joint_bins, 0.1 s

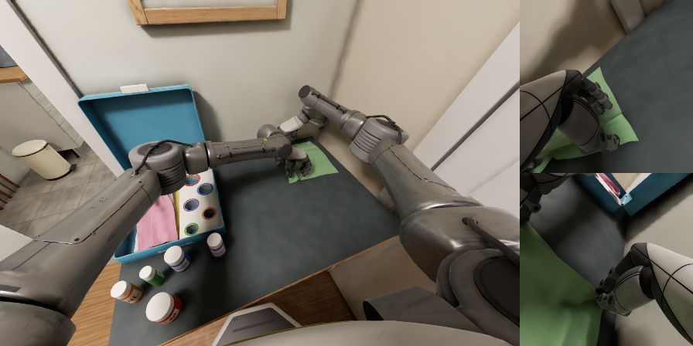R joints 69 40 -53 44 112 -77 -89, 786 -273 37, 15 7 -99, -8 99 6, 0, tips 17 41 134, 24 53 135, 7 52 136, -11 51 132. L joints 81 6 -79 70 88 -41 -13, 605 -277 19, 1 -7 -100, -3 100 -7, 44, tips 14 -21 134, 25 -81 135, 6 -81 135, -11 -82 131. Torso joints 707. Base. Head -12 46. Camera 136 -19 557, 68 -14 -72, -20 -98 0

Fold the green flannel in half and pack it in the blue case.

128 128 128 128 128 128 128 0 128 128 128 128 128 128 128 128 128 128 128 128 128 128 128 128 128 128 128 135 128 128 128 128 128 128 128 128 128 128 128 128 128 128 128 128 128 128
